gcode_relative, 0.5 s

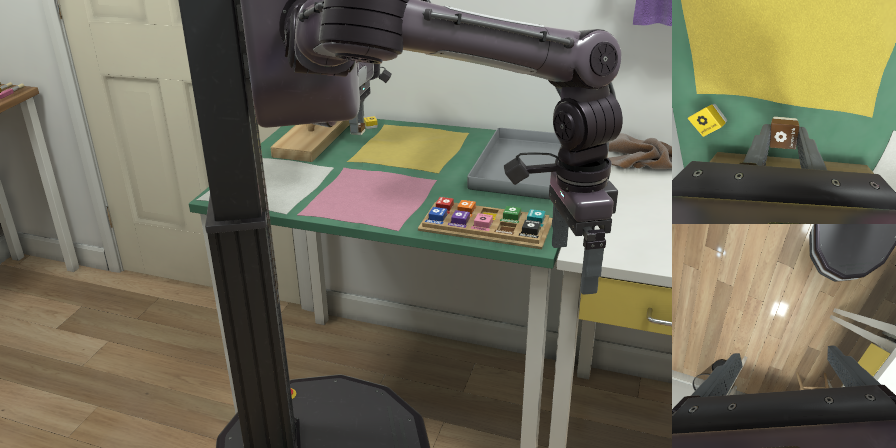R 386 -478 265, 0 0 -100, 0 100 0, 110. L 178 617 48, 0 0 -100, -44 -90 0, 32. Base. Camera 32 -1375 862, 3 87 -49, 99 -7 -7

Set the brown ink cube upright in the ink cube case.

T2 G91 G1 X27.3 Y-58.4 Z16.8 A-0.3 B0.1 C-9.9 S27.7
